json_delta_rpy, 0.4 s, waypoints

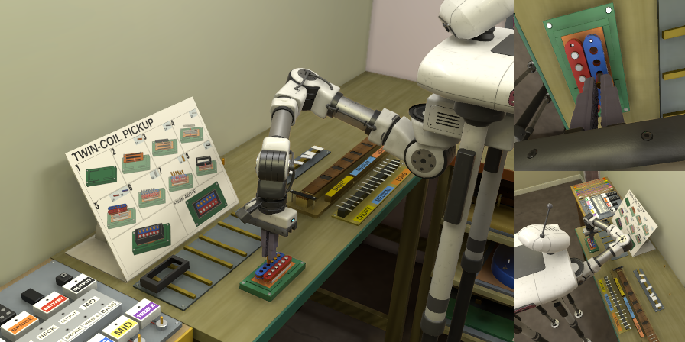R 459 389 74, 0 0 -100, 100 0 0, 6. Base. Camera -175 1440 910, 48 -75 -45, -83 -55 3

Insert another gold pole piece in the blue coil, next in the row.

{"arm": {"position": {"x": -0.1, "y": 1.0, "z": -8.2}, "rotation": {"roll": -0.6, "pitch": 0.3, "yaw": 0.0}, "grip": 0.00}}
